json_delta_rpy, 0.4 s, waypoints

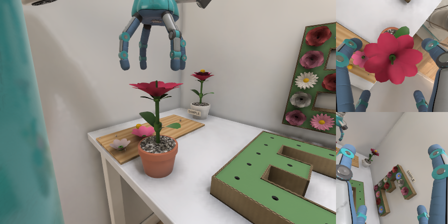R 447 -180 479, 38 92 -7, 92 -38 -7, 126, tips 0 -73 123, 72 0 123, 0 72 123, -72 0 123. L 309 328 245, 0 0 -100, -9 -100 0, 111, tips 0 62 123, 63 0 123, 0 -62 124, -62 0 123. Base. Head 52 17. Camera 135 73 240, 59 75 -30, 78 -62 0

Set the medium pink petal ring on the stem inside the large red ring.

{"right": {"position": {"x": 0.2, "y": 0.1, "z": 0.0}}, "left": {"position": {"x": 27.1, "y": 88.1, "z": 13.7}, "rotation": {"roll": 8.2, "pitch": -1.4, "yaw": -6.0}, "grip": 0.77, "thumb": {"thumb_x": 0.0, "thumb_y": -6.5, "thumb_z": 0.0}, "index": {"index_x": -9.9, "index_y": 0.0, "index_z": 0.0}, "middle": {"middle_x": 0.0, "middle_y": 9.8, "middle_z": -0.5}, "ring": {"ring_x": 9.4, "ring_y": 0.0, "ring_z": -0.1}}, "base": {"forward": -0.2, "left": 0.0, "turn_left": 0.0}}
